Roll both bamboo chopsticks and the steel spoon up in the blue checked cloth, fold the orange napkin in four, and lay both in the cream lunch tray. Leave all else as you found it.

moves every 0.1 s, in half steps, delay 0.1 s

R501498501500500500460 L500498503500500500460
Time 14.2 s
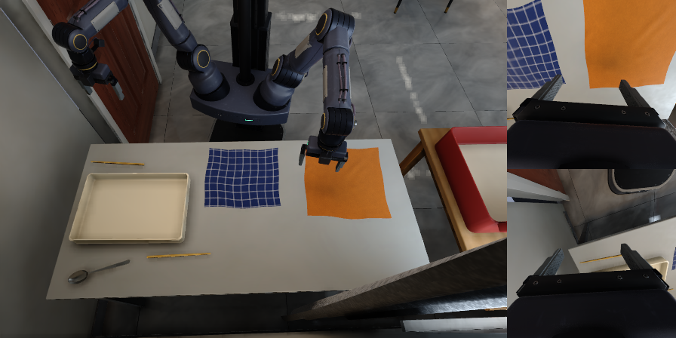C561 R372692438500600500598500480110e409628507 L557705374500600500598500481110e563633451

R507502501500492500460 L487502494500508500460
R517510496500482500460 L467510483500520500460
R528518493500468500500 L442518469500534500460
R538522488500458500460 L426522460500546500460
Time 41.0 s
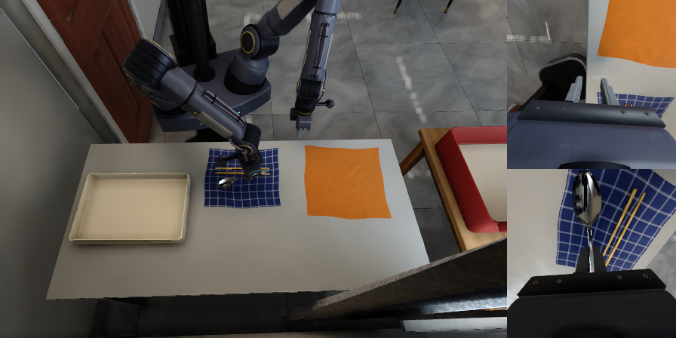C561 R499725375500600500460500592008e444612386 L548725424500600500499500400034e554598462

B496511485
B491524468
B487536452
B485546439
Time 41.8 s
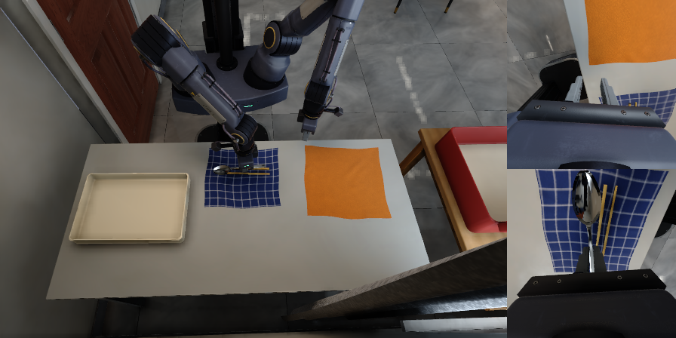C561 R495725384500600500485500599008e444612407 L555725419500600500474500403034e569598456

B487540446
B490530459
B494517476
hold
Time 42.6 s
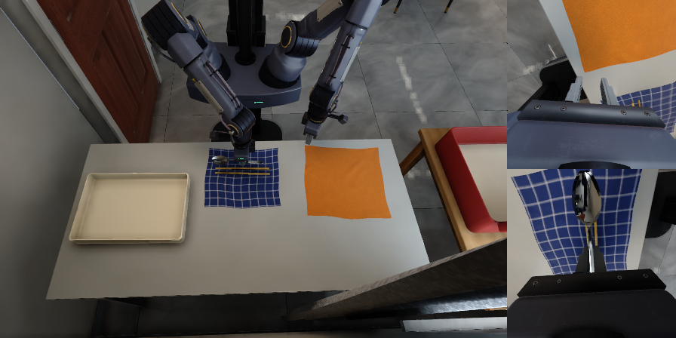C561 R494725390500600500500500600008e448612422 L558725416500600500460500408034e579598449

hold
hold
R513520504
R527542503
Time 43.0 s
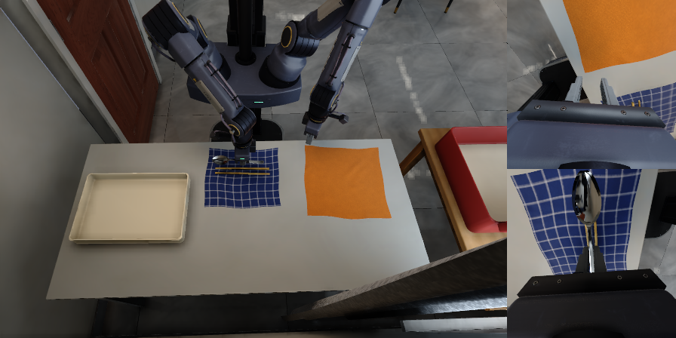C561 R494725390500600500500500600008e448612422 L558725416500600500460500408034e579598449

R531560504
R524564503
R511552502
R503536503499498499510
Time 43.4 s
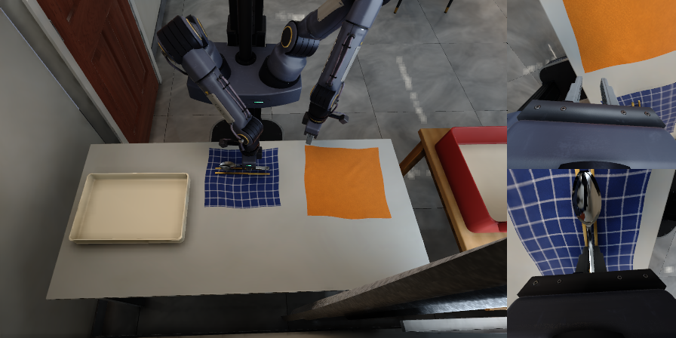C561 R500738390500600500500500600008e455619418 L558725416500600500460500408034e579598449

R499516501
hold
R499498501
hold
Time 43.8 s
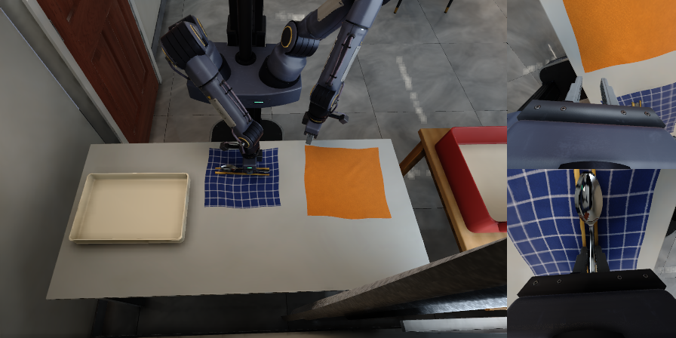C561 R500741390500600500499500600018e457622416 L558725416500600500460500408034e579598449

hold
hold
hold
hold
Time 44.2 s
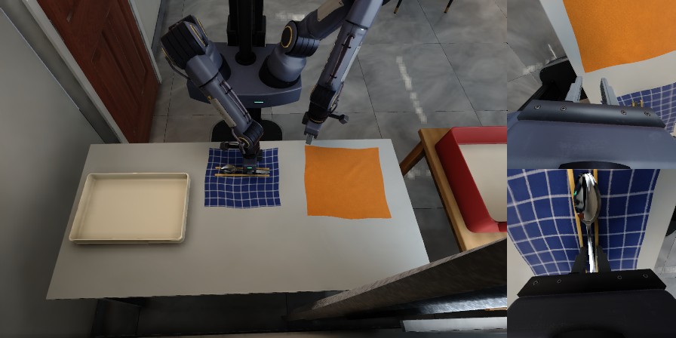C561 R500741390500600500499500600018e457622416 L558725416500600500460500408034e579598449

hold
R499476501 L486500501500496500505
R494452503500500500521 L469502499500490500500
R477438514 L452504497500484500500
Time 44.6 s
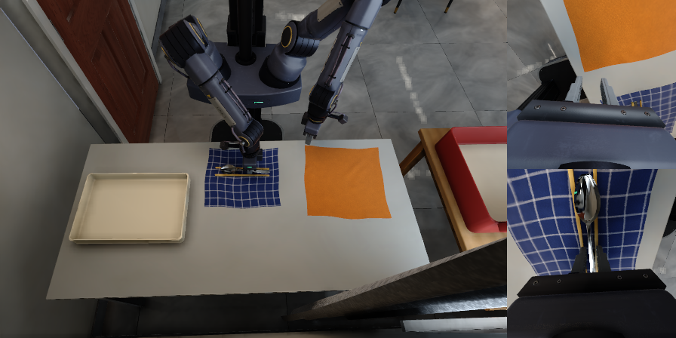C561 R500738390500600500499500600018e457621417 L557725416500600500462500408034e579598448

R453442528 L439504496500480500500
R430462542 L429504495500476500500
R418486550 L426506495500474500500
R411498554 L425508494500474500500
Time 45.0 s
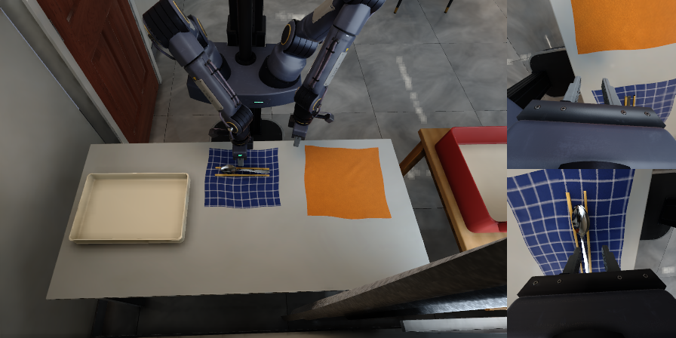C561 R490729396500600500499500600039e448611423 L544726415500600500476500403039e572599442

R409500553 L427506494500476500500
R412500553 L433506494500476500500
R415500553 L439506496500478500500
R431498543 L453504498499484501500
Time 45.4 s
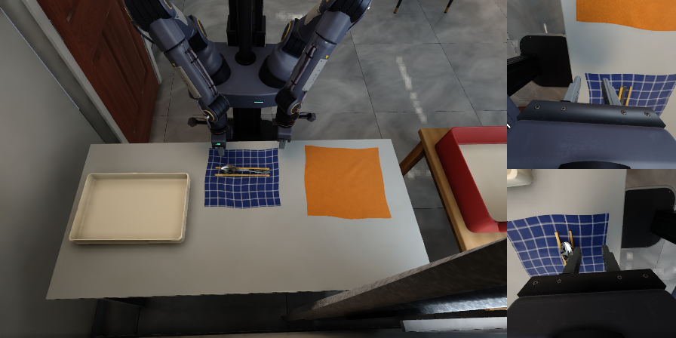C561 R472729407500600500499500600039e438604430 L529728413501600500494500400039e561600435

R451498531 L466502499499490501500
R474498517 L482500500500494500500
hold
hold
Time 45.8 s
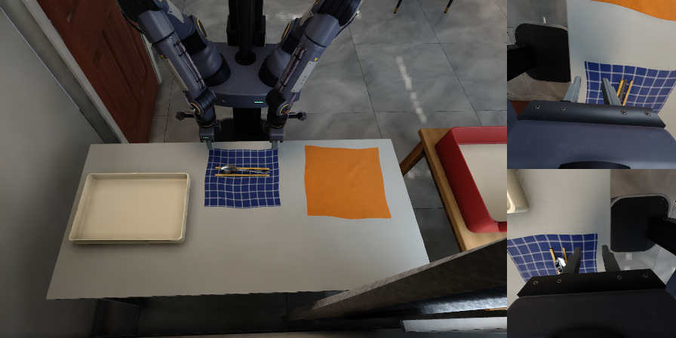C561 R463729413500600500499500600039e432601434 L523729413501600500501500400039e554601432

hold
hold
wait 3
R502524504500502500500 L500524503497500500500
R505546507497502500500 L499546507
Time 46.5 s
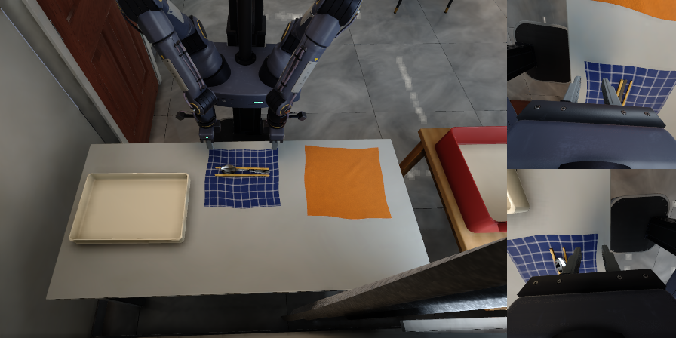C561 R463729413500600500499500600039e432601434 L523729413500600500500500400039e555601432

R506558508 L500556508497502500500
R506552508 L502552507
R503546506499502499500 L500546506
R500536503 L500536503
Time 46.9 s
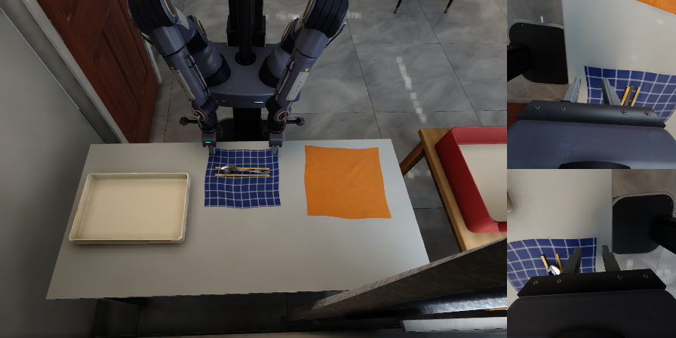C561 R464739414500600499500501600039e441607427 L523739414500600499500499400039e545606426

R499520501 L500520503
R500506500499500501491 L500506500500500500491
R500506497 L500504497
R501504496500500500483 L500504494500500500482
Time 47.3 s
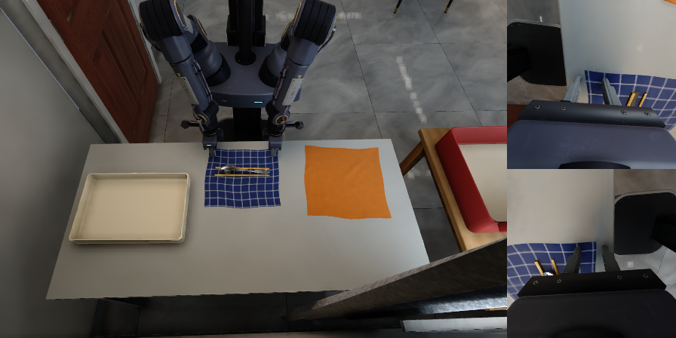C561 R464743414500600498501502600039e446609425 L523743414500600498500498400039e540609423

R500504492 L501504493
R501504490500500500474 L500504494500500500480
R501504496 L501504496
R500504497501500499494 L500504497503500500494
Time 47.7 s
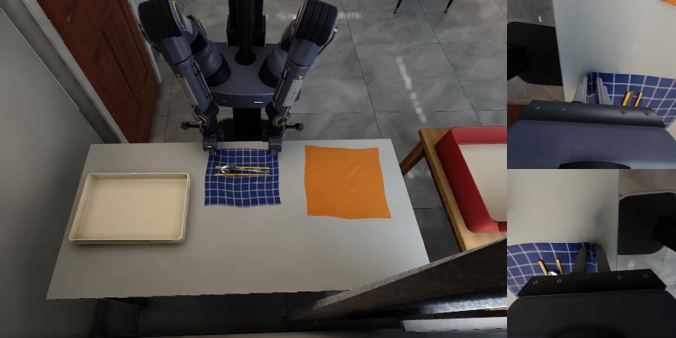C561 R464743412500600497501503600012e445609424 L523743412500600497500497400013e541609423

R500504494501500499494 L500504494503500500494
R500506494 L501504496
L501504496500500500500
R500502497 L501502499
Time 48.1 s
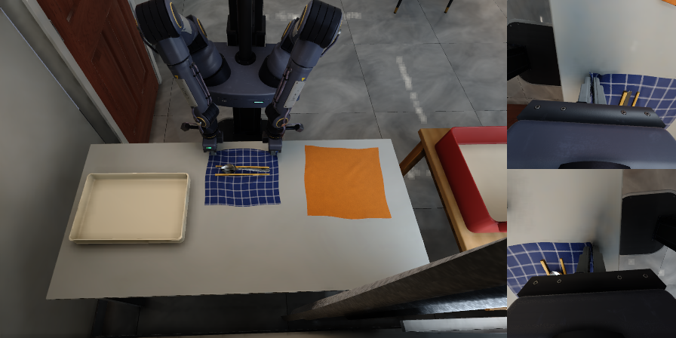C561 R464743411500600498501502600006e443610424 L523743411500600499500499400004e543610422

R500488497500500500490 L501488499
R500474497 L500472497
R500474500 L500474497499500501495
R499486501 L501486501
